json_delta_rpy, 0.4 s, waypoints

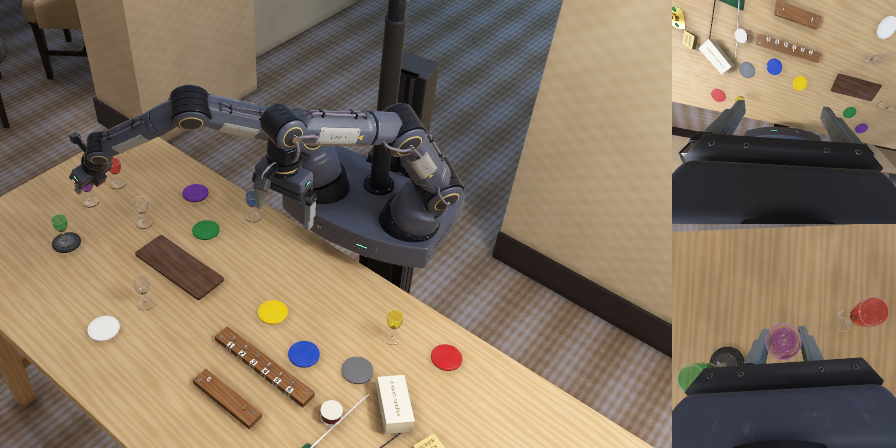R 390 -743 899, -5 -50 -86, -100 9 0, 41. L 513 28 1277, 0 0 -100, 0 -100 0, 110. Base. Camera 1464 656 2346, -64 -34 -69, -50 86 4

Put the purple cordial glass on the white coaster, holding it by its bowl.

{"right": {"position": {"x": 3.7, "y": 5.6, "z": 5.5}, "rotation": {"roll": 0.1, "pitch": 0.1, "yaw": 0.5}, "grip": 0.35}, "left": {"position": {"x": 0.3, "y": -0.2, "z": -0.2}, "rotation": {"roll": -0.1, "pitch": -0.1, "yaw": 0.0}}, "base": {"forward": 0.2, "left": -0.3, "turn_left": 0.0}}
